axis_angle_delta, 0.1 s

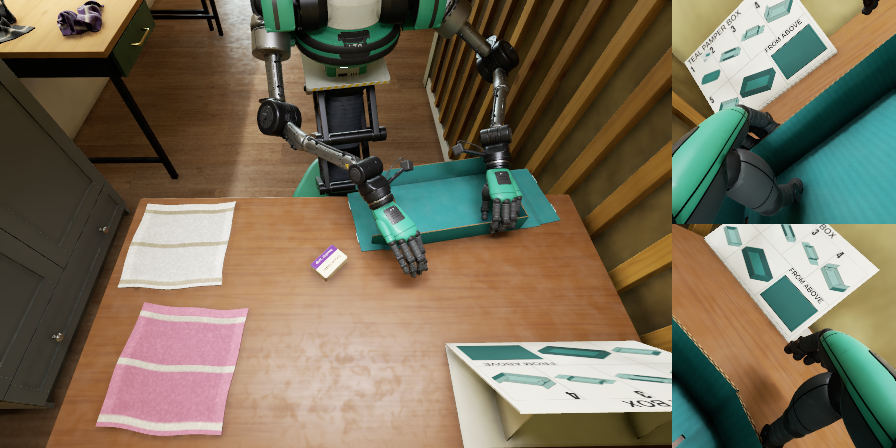R 702 16 58, 32 13 -94, 87 36 35, 96, tips 15 -12 123, 21 106 124, 4 106 125, -13 107 122, -28 104 102. L 629 270 26, 41 -7 -91, -90 12 -41, 42, tips 16 -23 123, 21 -82 125, 4 -79 125, -12 -75 122, -27 -88 109. Base. Camera 1051 -212 774, -54 9 -84, 17 99 0

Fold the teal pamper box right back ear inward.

right position: -1.5 0.5 -0.2; rotation: -0.25 0.95 0.17 0.3; thumb: 0.0 -0.1 0.0; index: 0.0 0.0 0.0; middle: 0.0 0.0 0.1
left position: 0.0 0.0 -1.2; rotation: -0.14 0.76 0.63 0.3; gripper: 4.9; thumb: 0.0 0.8 0.1; index: 0.0 0.2 0.0; middle: 0.0 0.0 0.0; ring: 0.0 0.1 0.0; little: -0.1 -0.2 -0.1
base: 0.0 0.0 0.0
